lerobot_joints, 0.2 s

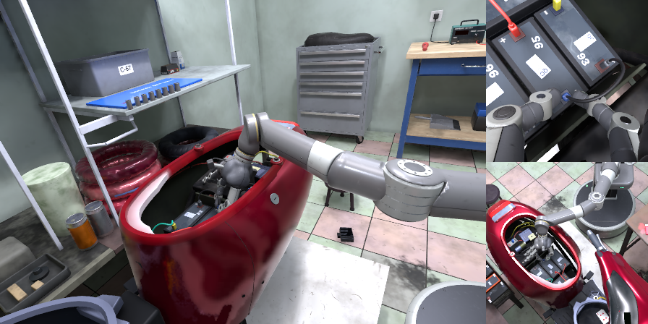R joints 12 81 -92 52 81 98 -10, 770 -465 152, 52 -4 -86, 7 -99 9, 14, tips 0 -20 176, 30 119 162, 0 17 178, -30 125 157. Torso joints 483. Camera 805 243 666, -16 -87 -47, -97 23 -11
{"j1.pos": 12.1, "j2.pos": 81.0, "j3.pos": -92.0, "j4.pos": 51.9, "j5.pos": 81.3, "j6.pos": 97.7, "j7.pos": -10.5, "grip.pos": 9, "thumb_x.pos": 0.0, "thumb_y.pos": -19.8, "thumb_z.pos": 176.4, "index_x.pos": 30.3, "index_y.pos": 118.8, "index_z.pos": 162.1, "middle_x.pos": 0.0, "middle_y.pos": 17.4, "middle_z.pos": 178.0, "ring_x.pos": -30.3, "ring_y.pos": 124.8, "ring_z.pos": 156.9, "t1.pos": 483.2}

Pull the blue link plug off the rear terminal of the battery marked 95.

{"j1.pos": 12.6, "j2.pos": 81.0, "j3.pos": -91.8, "j4.pos": 51.1, "j5.pos": 81.3, "j6.pos": 98.0, "j7.pos": -10.6, "grip.pos": 7, "thumb_x.pos": 0.0, "thumb_y.pos": -17.8, "thumb_z.pos": 176.4, "index_x.pos": 30.3, "index_y.pos": 124.4, "index_z.pos": 156.5, "middle_x.pos": 0.0, "middle_y.pos": 15.9, "middle_z.pos": 178.1, "ring_x.pos": -30.3, "ring_y.pos": 125.5, "ring_z.pos": 156.1, "t1.pos": 483.1}
